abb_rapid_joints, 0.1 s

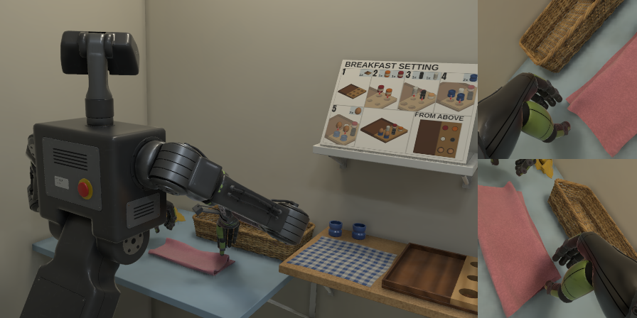R joints 54 34 -81 101 38 -50 37, 474 -38 64, 1 5 -100, 79 61 4, 36, tips 15 21 124, 21 72 125, 4 72 125, -13 73 122, -27 75 109. L joints 21 44 -34 108 34 -65 25, 480 227 71, -2 0 -100, -97 25 1, 36, tips 15 -21 125, 21 -72 125, 4 -72 125, -12 -73 121, -28 -75 109. Torso joints 474. Base. Camera -708 -872 707, 81 53 -23, 55 -83 2
T_ROB_R: MoveAbsJ [54.0,34.4,-80.6,101.2,38.1,-49.9,37.2], vmax, fine, tool0;
T_ROB_R: g_MoveTo 35.9;
T_ROB_R: Set_thumb [15.0,21.3,124.0];
T_ROB_R: Set_index [20.9,71.8,125.3];
T_ROB_R: Set_middle [3.7,72.4,125.5];
T_ROB_R: Set_ring [-12.6,72.8,121.6];
T_ROB_R: Set_little [-27.4,74.9,109.1];
T_ROB_L: MoveAbsJ [21.4,43.9,-33.9,107.8,34.4,-65.0,24.5], vmax, fine, tool0;
T_ROB_L: g_MoveTo 36.1;
T_ROB_L: Set_thumb [15.1,-21.1,124.7];
T_ROB_L: Set_index [20.7,-72.3,125.3];
T_ROB_L: Set_middle [4.4,-72.1,124.7];
T_ROB_L: Set_ring [-12.4,-72.9,121.3];
T_ROB_L: Set_little [-27.7,-74.7,109.1];
Set_torso [474.1];
Set_base [0.0,0.0,0.0];

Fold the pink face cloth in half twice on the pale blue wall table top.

T_ROB_R: MoveAbsJ [51.9,31.9,-78.3,101.8,31.4,-57.6,47.2], vmax, fine, tool0;
T_ROB_R: g_MoveTo 36.6;
T_ROB_R: Set_thumb [15.1,21.0,124.0];
T_ROB_R: Set_index [20.8,72.0,125.4];
T_ROB_R: Set_middle [3.7,72.8,125.8];
T_ROB_R: Set_ring [-12.7,73.3,121.6];
T_ROB_R: Set_little [-27.3,74.7,109.1];
T_ROB_L: MoveAbsJ [21.6,41.4,-34.1,107.8,30.3,-67.6,28.6], vmax, fine, tool0;
T_ROB_L: g_MoveTo 35.7;
T_ROB_L: Set_thumb [15.2,-21.1,124.7];
T_ROB_L: Set_index [20.7,-72.5,126.0];
T_ROB_L: Set_middle [4.4,-72.0,124.7];
T_ROB_L: Set_ring [-12.4,-72.7,121.3];
T_ROB_L: Set_little [-27.6,-74.5,109.1];
